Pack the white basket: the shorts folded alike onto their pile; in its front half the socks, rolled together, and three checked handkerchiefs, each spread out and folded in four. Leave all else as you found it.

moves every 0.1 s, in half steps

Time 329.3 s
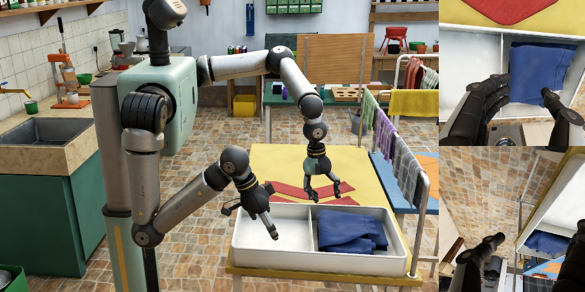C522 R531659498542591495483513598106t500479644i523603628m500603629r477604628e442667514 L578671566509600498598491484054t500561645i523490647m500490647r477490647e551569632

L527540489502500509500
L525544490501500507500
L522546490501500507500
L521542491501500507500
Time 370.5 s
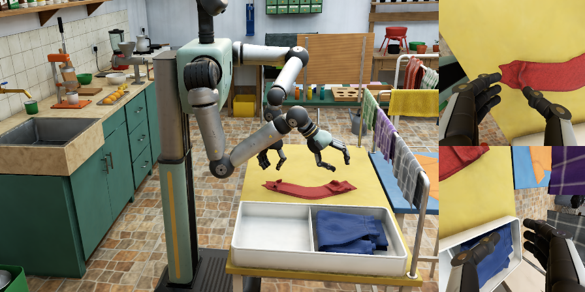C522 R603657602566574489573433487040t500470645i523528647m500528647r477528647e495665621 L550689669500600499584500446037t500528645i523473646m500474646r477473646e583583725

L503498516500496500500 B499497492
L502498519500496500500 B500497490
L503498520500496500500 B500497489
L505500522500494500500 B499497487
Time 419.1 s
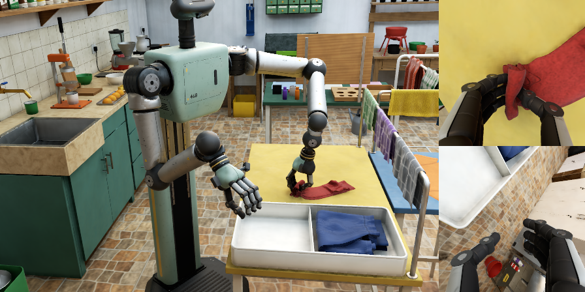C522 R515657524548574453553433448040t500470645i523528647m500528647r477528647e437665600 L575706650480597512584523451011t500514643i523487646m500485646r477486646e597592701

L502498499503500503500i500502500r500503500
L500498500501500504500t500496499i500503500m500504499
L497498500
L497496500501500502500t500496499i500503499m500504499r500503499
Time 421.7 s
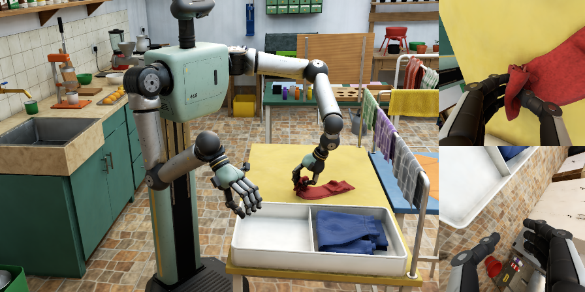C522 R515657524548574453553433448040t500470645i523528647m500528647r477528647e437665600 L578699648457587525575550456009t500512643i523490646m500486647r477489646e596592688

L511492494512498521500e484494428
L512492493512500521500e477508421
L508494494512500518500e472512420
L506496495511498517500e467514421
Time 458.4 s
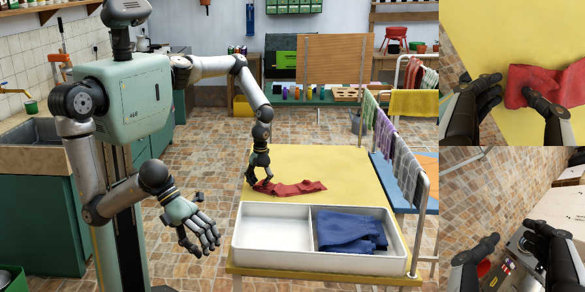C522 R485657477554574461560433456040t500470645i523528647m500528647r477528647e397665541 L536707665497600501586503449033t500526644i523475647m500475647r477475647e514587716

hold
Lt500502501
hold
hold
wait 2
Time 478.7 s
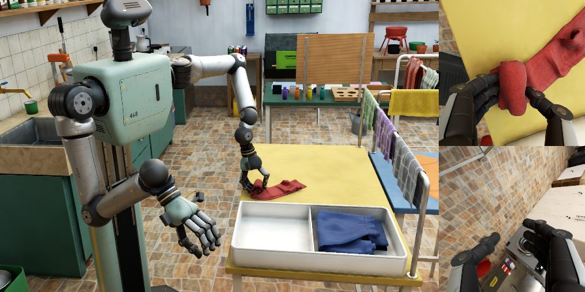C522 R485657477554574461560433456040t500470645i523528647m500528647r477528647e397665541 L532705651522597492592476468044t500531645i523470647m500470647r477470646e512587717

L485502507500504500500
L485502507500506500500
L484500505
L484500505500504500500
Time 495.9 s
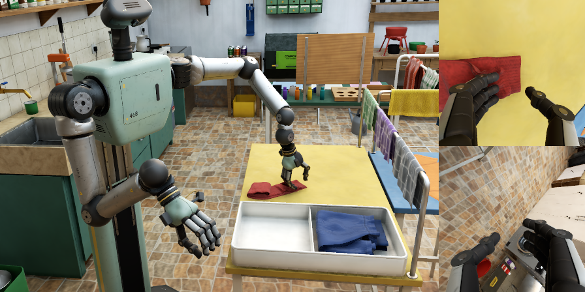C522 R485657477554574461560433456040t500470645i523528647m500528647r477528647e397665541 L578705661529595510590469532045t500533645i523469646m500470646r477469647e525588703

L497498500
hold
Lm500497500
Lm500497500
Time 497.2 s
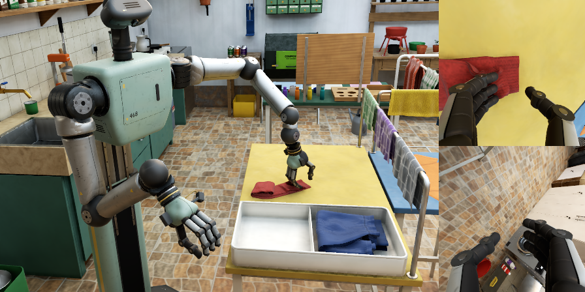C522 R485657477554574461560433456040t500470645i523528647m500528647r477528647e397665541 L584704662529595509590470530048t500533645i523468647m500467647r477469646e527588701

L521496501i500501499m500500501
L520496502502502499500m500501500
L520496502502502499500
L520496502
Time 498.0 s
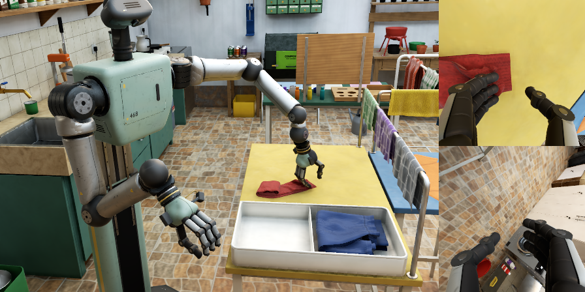C522 R485657477554574461560433456040t500470645i523528647m500528647r477528647e397665541 L594704663530595509591469528047t500533645i523469646m500469646r477469646e529589697

L520500502500502500500
L522500502500502500500
L522500502
L520498502500502500500
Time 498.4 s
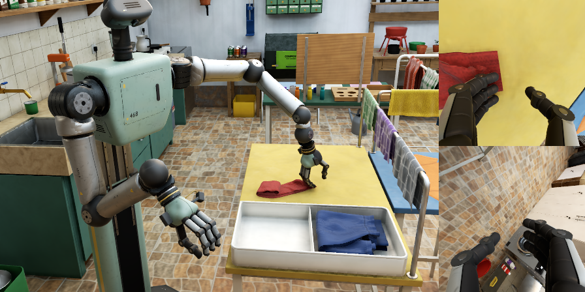C522 R485657477554574461560433456040t500470645i523528647m500528647r477528647e397665541 L599705663530595509591469527047t500533645i523469646m500469646r477469646e530590694

L521498501
L520500502502502499500
hold
L500498500
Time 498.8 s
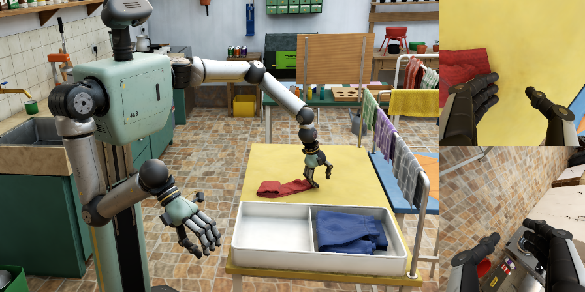C522 R485657477554574461560433456040t500470645i523528647m500528647r477528647e397665541 L603705664530595509592469525047t500533645i523469646m500469646r477469646e532591692

L497496500
hold
L497494500
L496478501
L494462499498502501500
L492462499498504501500
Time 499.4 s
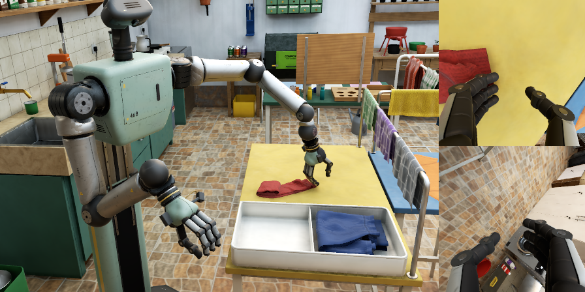C522 R485657477554575461560433456040t500470645i523528647m500528647r477528647e397665541 L603701663530595508592469525047t500533645i523469646m500469646r477469646e531589694

L487472500498508501500
L486478498500514503500
L482482497501518504500
L478484492501520504500
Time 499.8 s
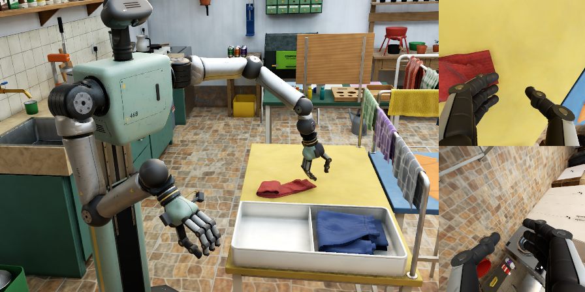C522 R485657477554574461560433456040t500470645i523528647m500528647r477528647e397665541 L600696663528596505594471516047t500533645i523469646m500469646r477469646e529587698

L474484490500520503500
L469484487498520504500
L465486485499520506500
L462490482501520504500
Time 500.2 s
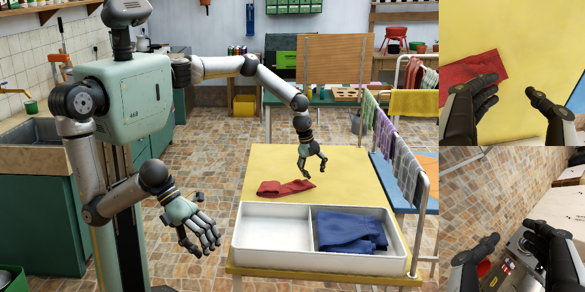C522 R485657477554574461560433456040t500470645i523528647m500528647r477528647e397665541 L594693660526597500597474501047t500533645i523469646m500469646r477469646e526585702

L460490478501522504500
L457490478501520504500
L452492475498520504500
L449494472498520504500
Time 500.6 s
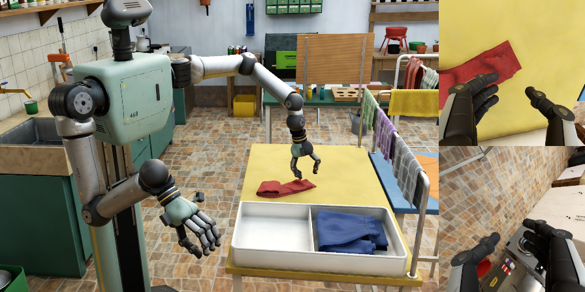C522 R485657477554575461560433456040t500470645i523528647m500528647r477528647e397665541 L584692655523597497596477486047t500533645i523469646m500469646r477469646e524584705

L449496472501520504500
L469496484500512503500
hold
L496498501
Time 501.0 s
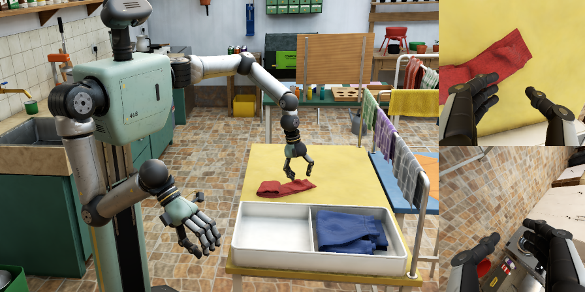C522 R485657477554574461560433456040t500470645i523528647m500528647r477528647e397665541 L578692652520598495595479476047t500533645i523469646m500469646r477469646e523584707

hold
L494500499t500499500i500501500m500501500r500502500
L485508494501498502500t500495500i500504500m500505500r500504500
L475516492503498503500
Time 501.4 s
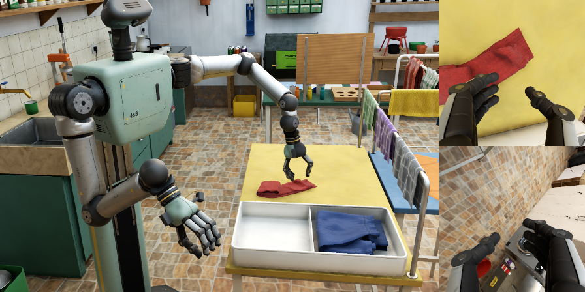C522 R485657477554574461560433456040t500470645i523528647m500528647r477528647e397665541 L577692652520598495595479477046t500533645i523469646m500469646r477470646e523585706

L471520493501498504500t500499500i500500501m500501500r500501500
L471520493501498504500t500496499i500502500m500502500r500503500
L474518493501500504500t500500501i500499500m500499500r500499500
L478518492501500504500t500497500i500502500m500502500r500501500
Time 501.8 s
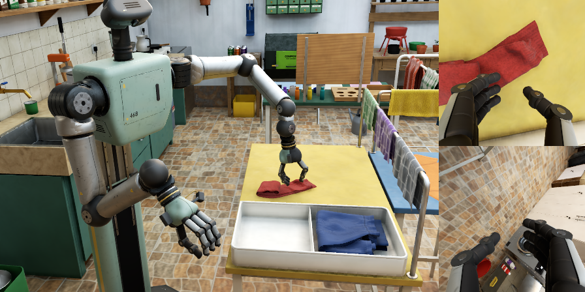C522 R485657477554574461560433456040t500470645i523528647m500528647r477528647e397665541 L571697650517599496596483478038t500528645i523472647m500472646r477473646e524586705

L481516495501498504500t500500501m500501500e513498482
L485514497501498504500t500498499r500502500e512498483
L489512499t500501500i500501500r500501500e507504489
L490512503
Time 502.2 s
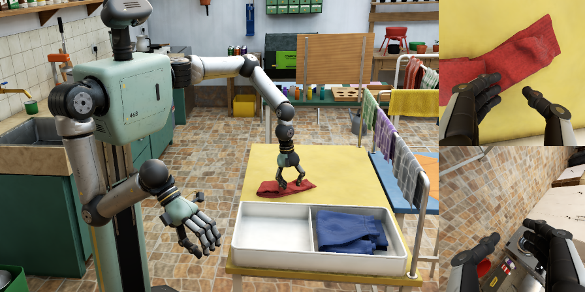C522 R485657477554575461560433456040t500470645i523528647m500528647r477528647e397665541 L568701649513599497597486479037t500527645i523473647m500473646r477474646e526586702

L491510502t500501500r500499500
L493510501
L493510501
L496508501
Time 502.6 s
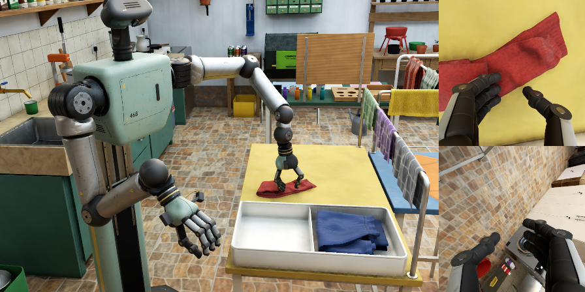C522 R485657477554574461560433456040t500470645i523528647m500528647r477528647e397665541 L567704649514599497597486479037t500528645i523473647m500473646r477474646e526587702

hold
L497498500
hold
hold
L493498501
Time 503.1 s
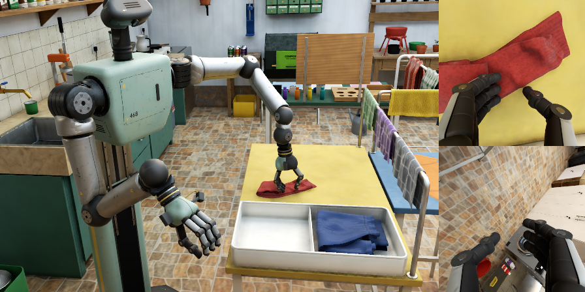C522 R485657477554574461560433456040t500470645i523528647m500528647r477528647e397665541 L566705649514599497597486479037t500528645i523473647m500473646r477473646e526587702

L487498500
L483498501
L484496503
L484496503
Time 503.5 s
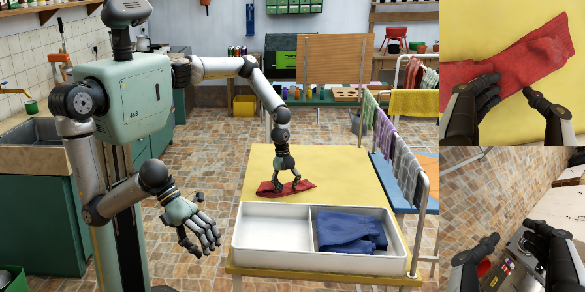C522 R485657477554574461560433456040t500470645i523528647m500528647r477528647e397665541 L564705650514599497597486479037t500528645i523473647m500473646r477473646e525587703

L484498503502502499500
L484498503
L484498503
L484498503500502500500
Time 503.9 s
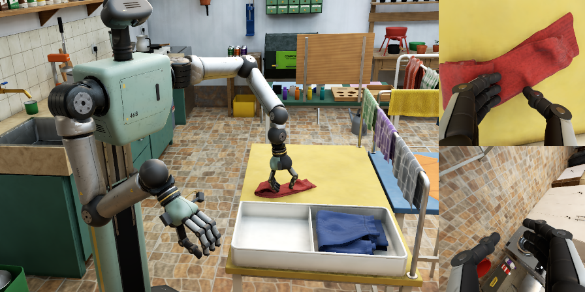C522 R485657477554574461560433456040t500470645i523528647m500528647r477528647e397665541 L561705650514599497596486478037t500528645i523473647m500473646r477473646e524587705

L484498503
L484498503
L486498501
L486498501500502500500
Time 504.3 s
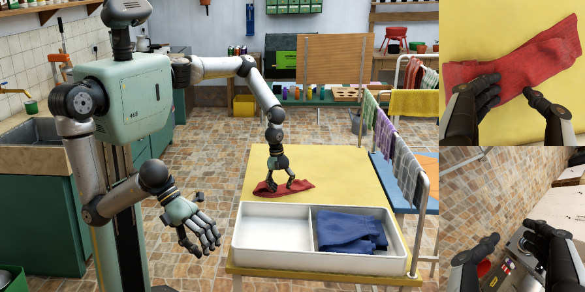C522 R485657477554574461560433456040t500470645i523528647m500528647r477528647e397665541 L558705651514599497596486477037t500528645i523473647m500473646r477473646e523587706

L485498504
L484498505
L484498503500502500500
L484498503
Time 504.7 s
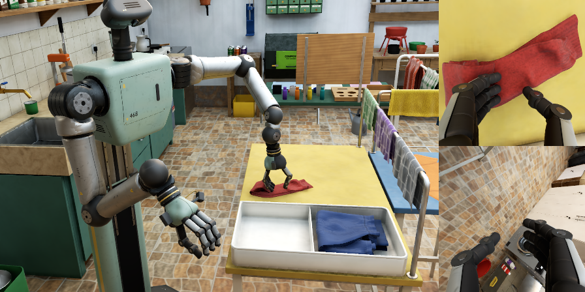C522 R485657477554574461560433456040t500470645i523528647m500528647r477528647e397665541 L555705652514599497596486475037t500528645i523473647m500473646r477473646e522587708

L485498504
L484498503
L484498503500502500500
L485498504
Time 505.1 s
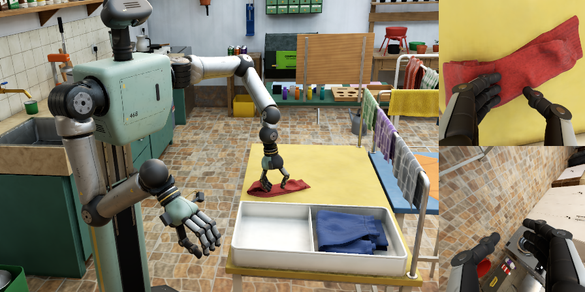C522 R485657477554574461560433456040t500470645i523528647m500528647r477528647e397665541 L552705652514599497596486474037t500528645i523473647m500473646r477473646e520587709

L485498504
L485496504500502500500
L487496503
L491498502
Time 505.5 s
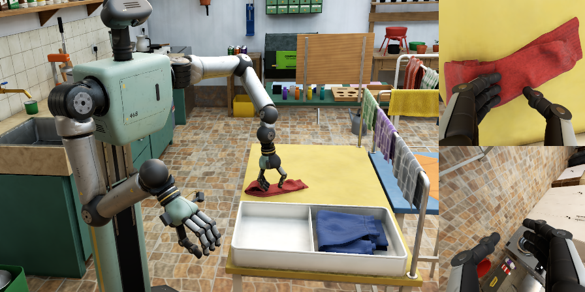C522 R485657477554574461560433456040t500470645i523528647m500528647r477528647e397665541 L550705653514599497595486473037t500528645i523473647m500473646r477473646e519587711

hold
hold
hold
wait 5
L499500498502498506500
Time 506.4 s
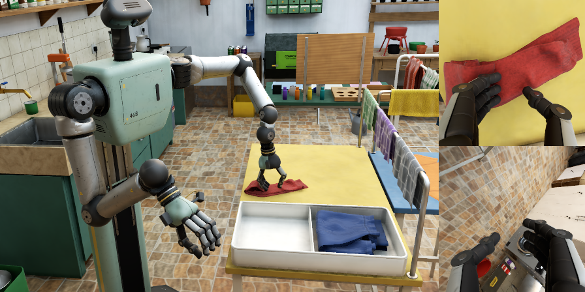C522 R485657477554574461560433456040t500470645i523528647m500528647r477528647e397665541 L549705654513599497596487474037t500528645i523473647m500473646r477473646e519587711

L500502500503496513500
L502502499504496515500
L500500500504496515500
L500500500503496516500
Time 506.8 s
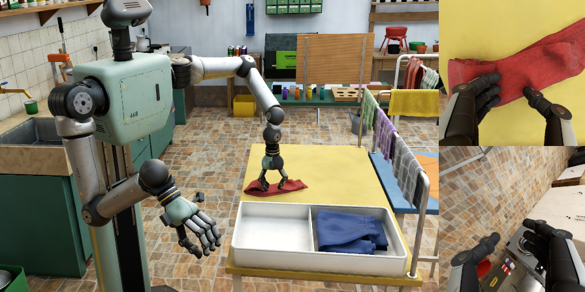C522 R485657477554575461560433456040t500470645i523528647m500528647r477528647e397665541 L550706653501600500597499477037t500528645i523473647m500473646r477473646e522587707

L500500500503496516500
L500502500503496513500
L500502500504496512500
L500500500502496509500
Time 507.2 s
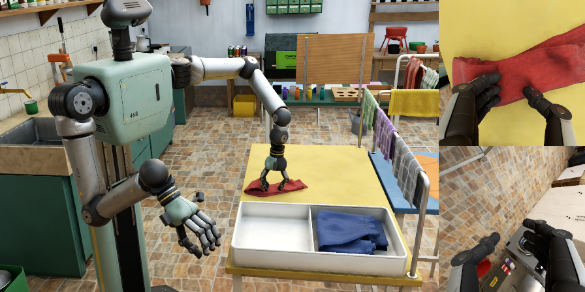C522 R485657477554574461560433456040t500470645i523528647m500528647r477528647e397665541 L550707653491600502597509479037t500528645i523473647m500473646r477473646e526588702

hold
L497498500500500500500
hold
Lt500502500i500498500m500498500r500498500
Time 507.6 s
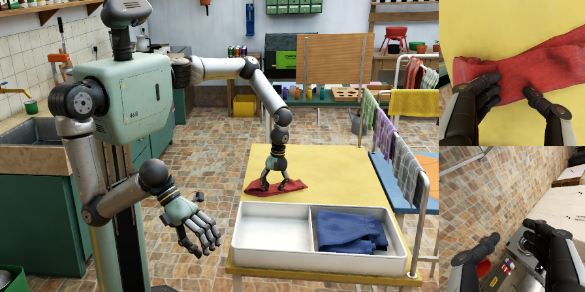C522 R485657477554574461560433456040t500470645i523528647m500528647r477528647e397665541 L550706654490600502597510480037t500528645i523473647m500473646r477473646e526588701

L494498499t500507500i500495500m500494500r500494500
L493498501t500512500i500491500m500491500r500491500
Lt500516500i500489500m500489500r500489500
L494498499500500497500t500519499i500488500m500488500r500488500
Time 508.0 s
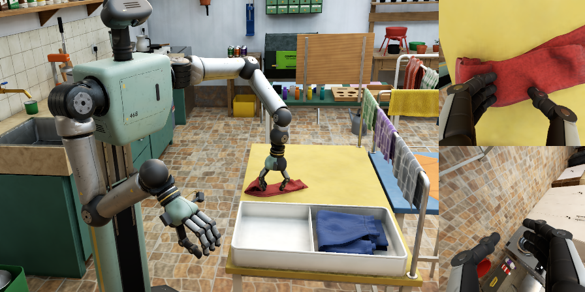C522 R485657477554574461560433456040t500470645i523528647m500528647r477528647e397665541 L549706654491600502598509480057t500539645i523464647m500464646r477464647e526588702

L493498501t500521499i500488500m500488500r500488500
Lt500521498i500488500m500488500r500488500
L494498502t500521498i500488500m500488500r500488500
L493498501t500517498i500491500m500491500r500491500
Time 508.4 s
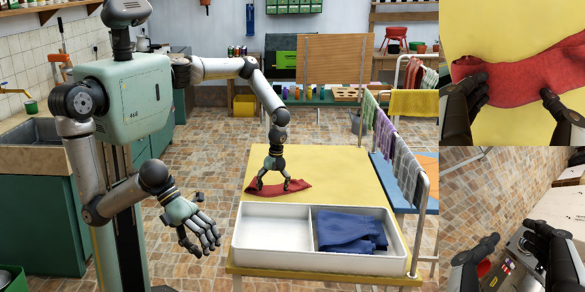C522 R485657477554574461560433456040t500470645i523528647m500528647r477528647e397665541 L549706654492600502598509480094t500561643i523450647m500450647r477450647e525588703

L493498501499500498500
Lt500505499
L493498501t500497501
L493498501502500499500t500490502
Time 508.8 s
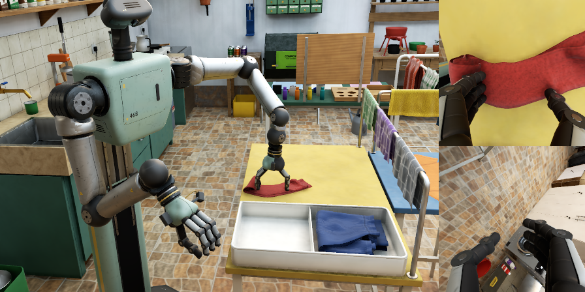C522 R485657477554574461560433456040t500470645i523528647m500528647r477528647e397665541 L548706654492600501598508480103t500567643i523447647m500447647r477447647e525588704

L494498499t500489502
L494498499t500491502
L493498501499500498500t500494501
L493498501t500495501
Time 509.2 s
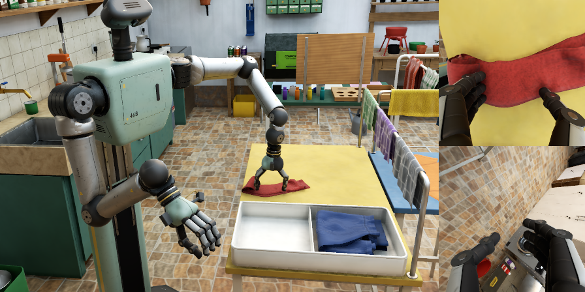C522 R485657477554574461560433456040t500470645i523528647m500528647r477528647e397665541 L547706654493600501598507480093t500557645i523447647m500447647r477447647e524588704

L493498501
L493498501500500497500t500497500
hold
L496498501
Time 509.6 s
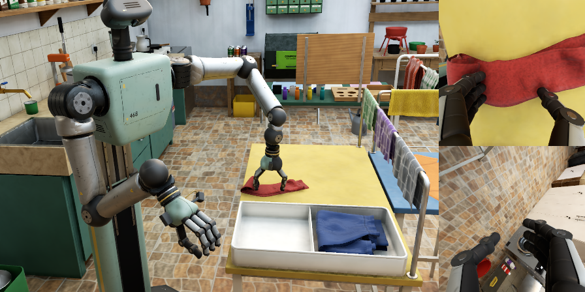C522 R485657477554574461560433456040t500470645i523528647m500528647r477528647e397665541 L546706654494600501598506480090t500554645i523447647m500447647r477447647e524588705

L493498501t500501500
L493498501
L493498501
L493498501499502498500
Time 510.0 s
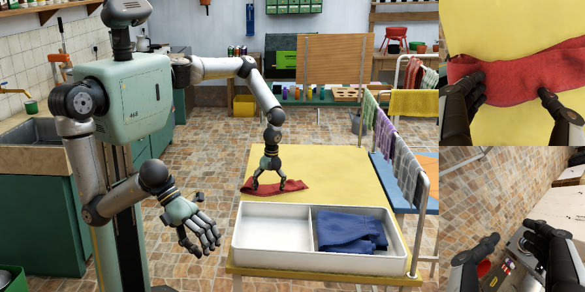C522 R485657477554574461560433456040t500470645i523528647m500528647r477528647e397665541 L545706655495600501598506480091t500555645i523447647m500447647r477447647e523588705

hold
L496498501
L496498501502500499500
hold
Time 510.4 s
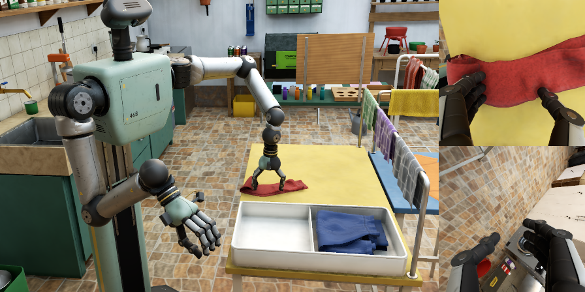C522 R485657477554574461560433456040t500470645i523528647m500528647r477528647e397665541 L545707655495600501598505479091t500555645i523447647m500447647r477447647e523588706

hold
hold
L502484499t500496500i500503500m500504500r500503500
L503470497t500493500i500506500m500507500r500507500
L503466497t500490500i500509500m500510500r500510500
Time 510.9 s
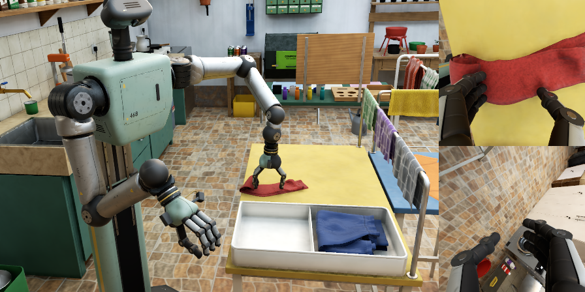C522 R485657477554574461560433456040t500470645i523528647m500528647r477528647e397665541 L545704655496600502598505479086t500553645i523449647m500450647r477449647e522587707

L502470499t500490500i500511500m500511500r500511500
L500476500i500511500m500512500r500512500
L497482500499500498500t500494500i500512500m500511500r500511500
L493488501498502494500t500495500i500505500m500505500r500505500
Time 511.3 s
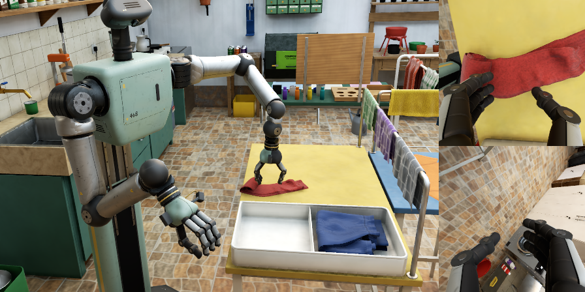C522 R485657477554574461560433456040t500470645i523528647m500528647r477528647e397665541 L546699655496600501598504479064t500544645i523462647m500463647r477462647e521586709

L488492502498502491500t500493500i500505500m500504500r500505500
L483494504498502491500t500496500
L477494506498502491500t500495500
L471494505498502491500t500499500r500501500
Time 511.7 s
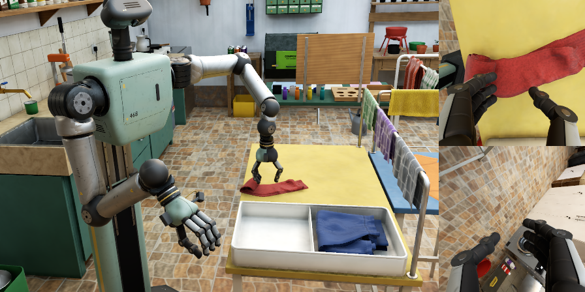C522 R485657477554574461560433456040t500470645i523528647m500528647r477528647e397665541 L543697655503600500597497477055t500539645i523466647m500466647r477466647e517585713

L469494507498502491500t500495499i500503499m500503499r500502499
L468496508497502493500t500499500i500501500m500501500r500500499
L465496508495502491500t500498500i500501500r500501500
L463496509497502490500t500499500i500499500r500499500
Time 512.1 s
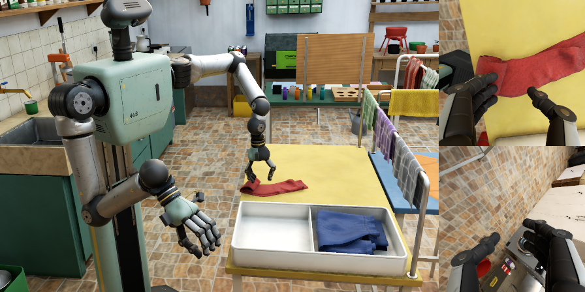C522 R485657477554574461560433456040t500470645i523528647m500528647r477528647e397665541 L536697657509600497597490476052t500536645i523467647m500467646r477468646e511585719

L462496507498504491500r500499501
L462496507498504491500t500499500
L463496509498502491500
L465498508498502491500
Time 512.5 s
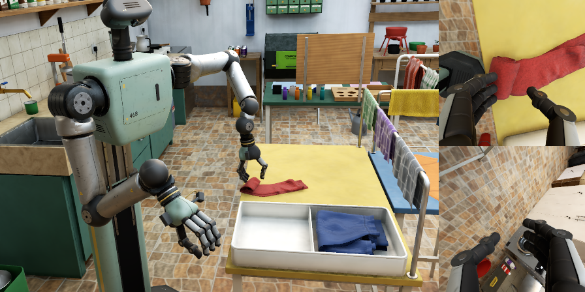C522 R485657477554574461560433456040t500470645i523528647m500528647r477528647e397665541 L529696659516599496595483474051t500535645i523467647m500467647r477466647e504584724

L469498507498502491500e468504521
L473498504497502490500e471500521
L474498503497502490500e474494516
Re500500500 L475502504496502485500e471486518
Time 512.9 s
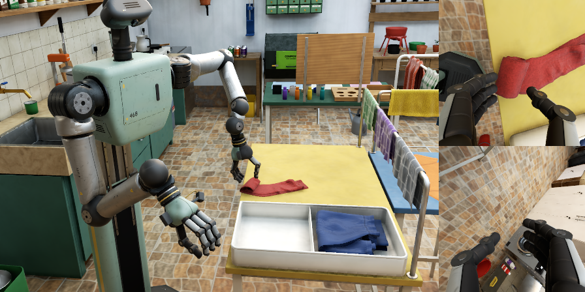C522 R485657477554574461560433456040t500470645i523528647m500528647r477528647e397665542 L523696660523597494593476473051t500535645i523467647m500467647r477466647e498583728

L480504501492502478500e473482514
L477508503491502476500e477482513
Re502498499 L483506501491500476500
L486508501494500479500e511508494
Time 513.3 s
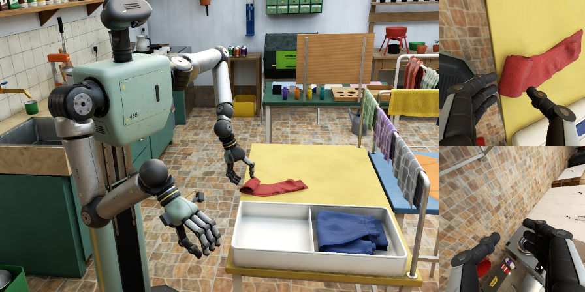C522 R485657477554574461560433457040t500470645i523528647m500528647r477528647e397666540 L519698660538592488588460474051t500535645i523467647m500467647r477466647e494580730

L488512502494500479500e529522482
L491514502494500479500e552536469
L493512503495500478500e568550453
L494512502495500478500
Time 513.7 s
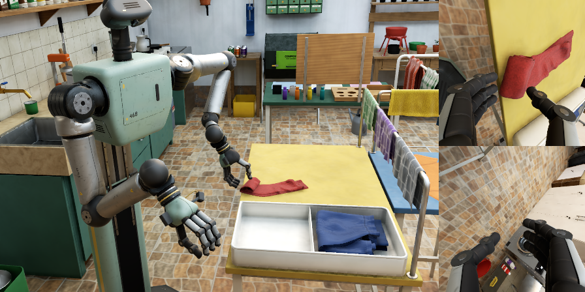C522 R485657478554574461560433456040t500470645i523528647m500528647r477528647e397665541 L517701660549586485582449476051t500535645i523467647m500467647r477466647e504587724

L496514501495500478500
L498516501495498481500
L500520500495498484500e520568461
L503522497494500487500e503558472
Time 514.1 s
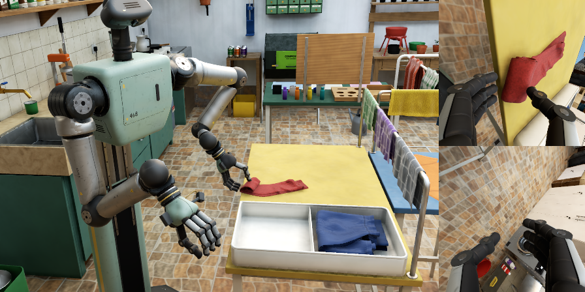C522 R485657477554575461560433456040t500470645i523528647m500528647r477528647e397665541 L517705661561577481574436478051t500535645i523467647m500467647r477466647e513603713

L503522497496500488500e498550478
L503514497e497530487
L499504498500498497500e499510498
L499498498e500502500
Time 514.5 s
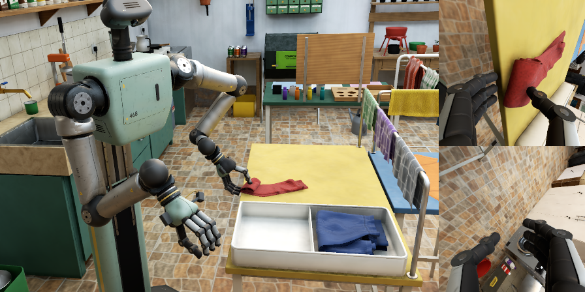C522 R485657477554574461560433456040t500470645i523528647m500528647r477528647e397665541 L518709660565573480570432479051t500535645i523467647m500467647r477466647e513610710

hold
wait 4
L498498501
hold
hold
